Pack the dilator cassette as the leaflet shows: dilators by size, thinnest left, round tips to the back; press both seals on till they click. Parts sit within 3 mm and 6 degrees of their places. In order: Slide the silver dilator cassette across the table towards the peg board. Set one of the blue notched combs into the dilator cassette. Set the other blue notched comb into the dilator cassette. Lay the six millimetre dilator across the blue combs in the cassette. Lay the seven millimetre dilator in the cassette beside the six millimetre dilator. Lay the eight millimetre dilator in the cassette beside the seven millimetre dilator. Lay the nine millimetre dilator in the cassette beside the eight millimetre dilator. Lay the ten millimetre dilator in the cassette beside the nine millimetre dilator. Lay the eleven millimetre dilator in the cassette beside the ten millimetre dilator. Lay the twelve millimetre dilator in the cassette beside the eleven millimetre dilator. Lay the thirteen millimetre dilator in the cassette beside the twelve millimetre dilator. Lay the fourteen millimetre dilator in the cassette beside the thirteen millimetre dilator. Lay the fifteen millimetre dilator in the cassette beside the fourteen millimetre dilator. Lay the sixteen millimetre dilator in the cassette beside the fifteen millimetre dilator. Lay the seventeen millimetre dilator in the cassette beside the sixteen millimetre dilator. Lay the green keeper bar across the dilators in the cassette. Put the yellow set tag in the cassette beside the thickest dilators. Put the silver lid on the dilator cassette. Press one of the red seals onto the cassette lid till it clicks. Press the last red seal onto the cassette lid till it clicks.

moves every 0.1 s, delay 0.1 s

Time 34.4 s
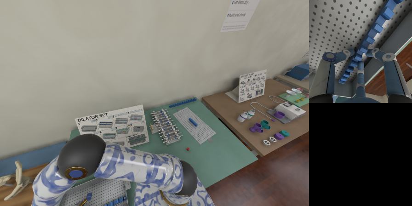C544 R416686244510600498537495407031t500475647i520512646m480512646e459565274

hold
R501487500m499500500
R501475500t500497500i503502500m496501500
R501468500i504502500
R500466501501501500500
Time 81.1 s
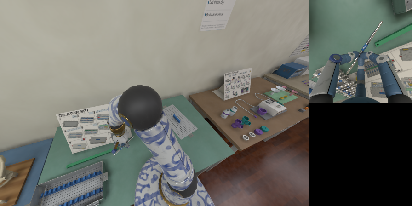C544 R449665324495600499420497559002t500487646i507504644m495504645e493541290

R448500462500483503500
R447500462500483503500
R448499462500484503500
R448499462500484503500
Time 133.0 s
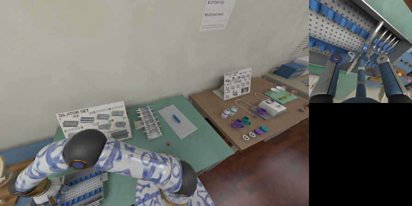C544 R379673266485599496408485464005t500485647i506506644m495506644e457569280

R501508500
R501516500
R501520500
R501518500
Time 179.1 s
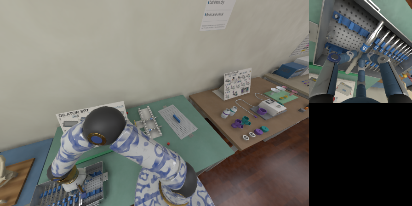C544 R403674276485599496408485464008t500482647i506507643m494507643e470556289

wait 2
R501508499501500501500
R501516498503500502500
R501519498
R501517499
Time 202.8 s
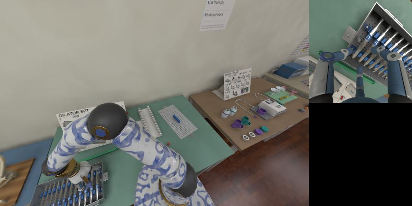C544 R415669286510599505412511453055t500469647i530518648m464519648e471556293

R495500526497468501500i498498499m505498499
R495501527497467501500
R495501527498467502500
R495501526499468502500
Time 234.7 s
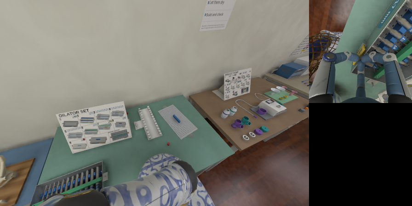C544 R420679256501600505464495593006t500487632i508506631m492506631e474556245

hold
hold
hold
hold
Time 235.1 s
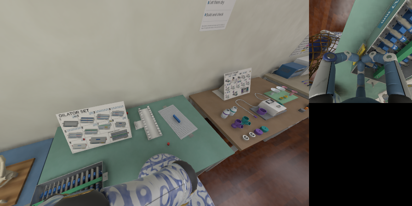C544 R420679256501600505464495593006t500488632i508507631m492506631e474556245

hold
hold
R500486500t500495500i506503500m494503500
R501473502t500490501i511505501m489506501
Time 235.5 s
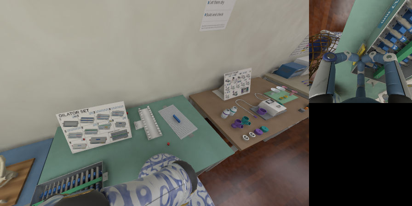C544 R420678256501600505464495593006t500488632i508507631m492506631e474556245

R505466509500502501500m489505501
R511468518500504500500
R520477531500507500500i504501501
R528488544500511500500t500499500
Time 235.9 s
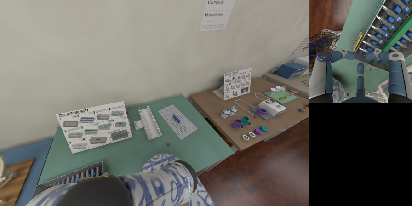C544 R423665261500600505468496595028t500478633i518511632m481511632e482549249

R533497552500513500500
R535502555500513500500
R535505555500513500500
R536505555500514500500
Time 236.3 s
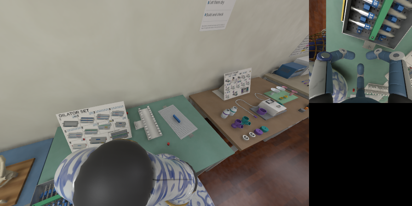C544 R438664283500600504486496599029t500477633i520511632m480512632e489542259

R537505554500514500500
R538505554500514500500
R539504553501514500500e501499520
R540504553501514500500e500500520
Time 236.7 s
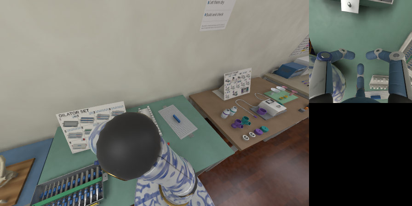C544 R454666305500600502507498600029t500477633i520511632m480512632e491540270

R541504552500513499500
R542503551500513499500
R544502549501514500500
R546502548501514500500
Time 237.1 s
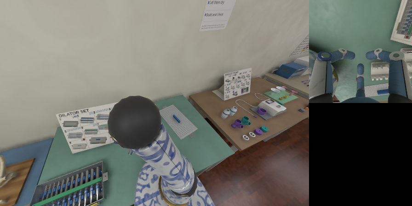C544 R472668327500600502526498597029t500477633i520511632m480512632e492540280

R546502547500514500500
R547501547500514500500
R548501545500513499500
R550500544500513499500
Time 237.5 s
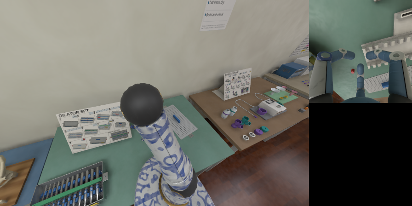C544 R491668346499600501545499589029t500477633i520511632m480512632e494541293

R550500543500514500500e503512533
R550500542501514500500
R550500542501514500500
R551500542500513500500
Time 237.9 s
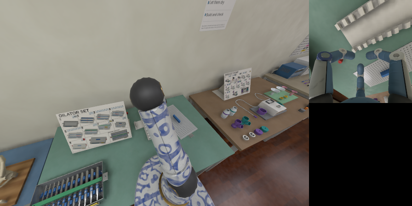C544 R513668364500600501562500578029t500477633i520511632m480512632e496546308

R552500541500513499500
R552501541500514499500
R551502540501514500500
R550505539501513500500
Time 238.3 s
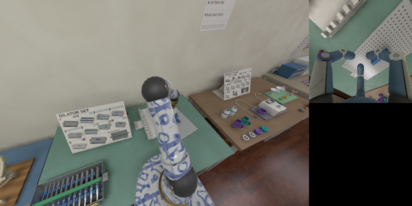C544 R535668382500600499577500564029t500477633i520511632m480512632e501555324

R541511532501511500500e517529532
R530516524500508500500
R517517515501504500500
R508515507501502500500
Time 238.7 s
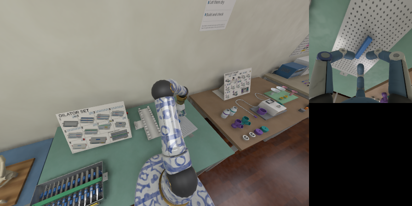C544 R551673394500600499585501552029t500477633i520511632m480512632e509567338

R502510502
R500507500
hold
hold
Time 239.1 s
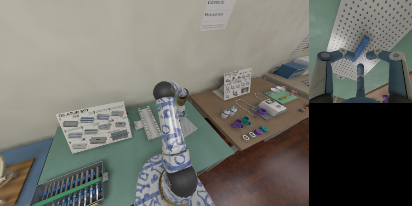C544 R553677395500600499586501552029t500477633i520511632m480512632e511571341

hold
hold
hold
R500510500501501499500
R500521500
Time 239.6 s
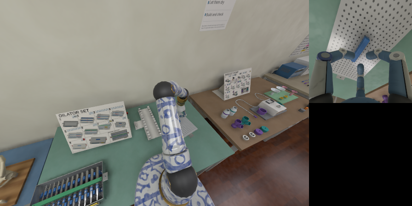C544 R552678395500600500586500551029t500477633i520511632m480512632e511571341

R500524500
R500521500
R499515500
R500509500
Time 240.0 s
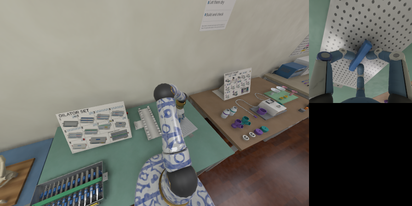C544 R552687395500600500586500551030t500477633i520511633m480512632e511575344

R500504500
hold
hold
Rt500506500i495497500m504497500
Rt500511500i490495500m509494500
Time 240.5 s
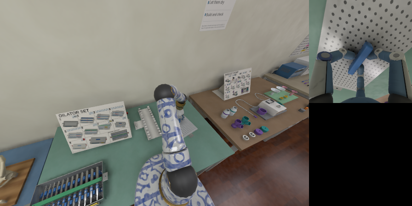C544 R552689396501600501586499551030t500477633i520511633m480512632e512576345

Rt500505498i494497497m505497497
Rt500508493i488492490m512493490
Rt500514487i482487481m518487481
Rt500517486i483487482m518487482
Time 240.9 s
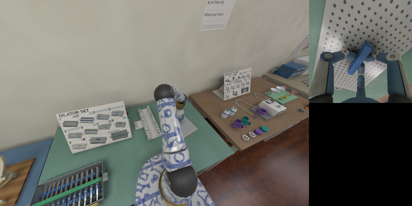C544 R552689395500600500586499551017t500482632i512510630m488510629e512576345

Rt500520486i485486487m514486488
Rt500521485i490486490m510486491
Ri490485490
Rt500522484m510485490
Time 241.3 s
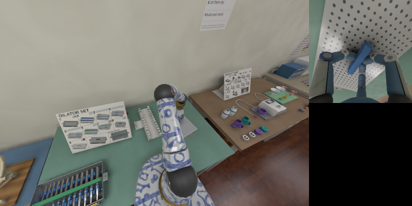C544 R552689396500600500586499551011t500482633i507509628m493509628e512576345

hold
R499492499t500520484i492485489m508485490
R499478499i493485490m507485491
R495461499500498500500t500519484i494485490m506485491
R487446497500495500500t500519485i496486492m504486493
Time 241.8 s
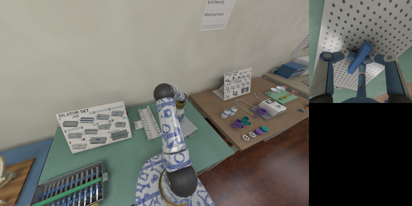C544 R552685395501600500586499551011t500481633i507509629m494509629e511574343

R478441495500492500500t500518485i497486493m503486494
R470443493500491500500i498486493m502486494e482469469
R464447491500489500500i498486494m501486495
R460449490499487500500i499486494
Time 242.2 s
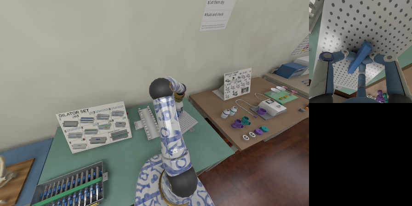C544 R544663393501600501581499559011t500481633i507508629m494509629e506560332

R458451489499487500500i500486495m500486496
R456454489499487500500
R454455488499487500500i501486495m499486496
R452456488499486500500m498486496
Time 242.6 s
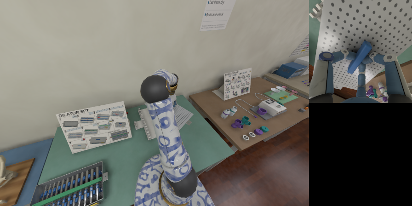C544 R526643388501600501568499573011t500481633i507508629m494508629e501549317

R451459486499486500500i502486496m497486497
R450462485499486501500
R449464483500486501500
R447467481500485500500e496493477
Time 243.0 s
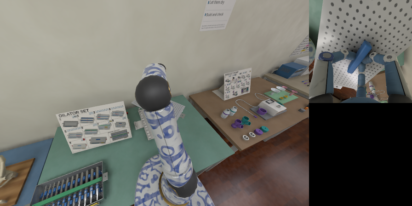C544 R506626383501600501552499585011t500481634i507508630m493508629e500543304

R446472478499485500500t500518484i502487496m497487497
R444478476499485501500
R444483474499485501500
R445488471500486500500
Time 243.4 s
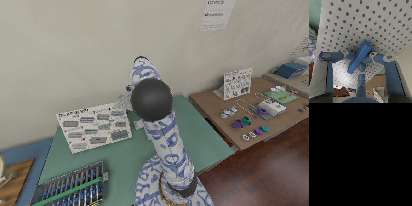C544 R483615374500600501533499595011t500480633i507508630m493508629e499540294

R445494468500486500500
R446499466499486501500
R447503466499487501500t500517489i491492489m508492490
R449507465499488501500
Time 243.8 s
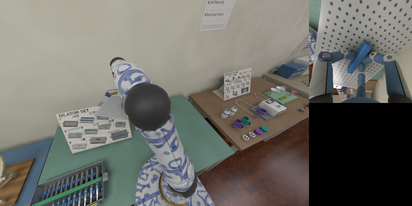C544 R460612361500600501512499599011t500480633i507507630m493508629e497539289

R450512463499489500500e483504489
R452515463500490500500e481506488
R453517462500491501500i491489490m509489491e481507489
R455519462500491501500t500517488i490489489m510489490
